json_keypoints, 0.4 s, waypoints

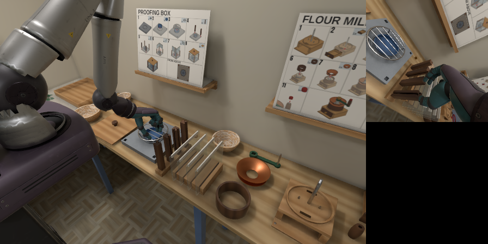R 388 -10 212, 3 -37 -93, 100 0 3, 38, tips 15 18 125, 24 72 125, 6 72 125, -10 40 66, -21 39 59. Base. Camera -16 -493 702, 63 51 -59, 59 -80 -6
{"arm": {"points": [384.7, 34.5, 323.4, 358.7, -9.8, 211.0, 416.9, -9.7, 212.7], "thumb": [15.0, 18.5, 124.6], "index": [23.7, 71.7, 125.3], "middle": [6.1, 71.8, 125.5], "ring": [-10.2, 40.3, 66.0], "little": [-21.1, 38.8, 59.3]}, "base": [0.0, 0.0, 0.000]}

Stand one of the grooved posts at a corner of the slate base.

{"arm": {"points": [377.6, 21.2, 308.4, 354.2, -29.6, 199.8, 399.9, -30.5, 200.0], "thumb": [15.5, 25.6, 123.5], "index": [23.6, 68.2, 124.8], "middle": [6.1, 68.2, 124.4], "ring": [-10.2, 40.3, 65.0], "little": [-20.8, 38.8, 59.3]}, "base": [0.0, -0.9, 0.000]}
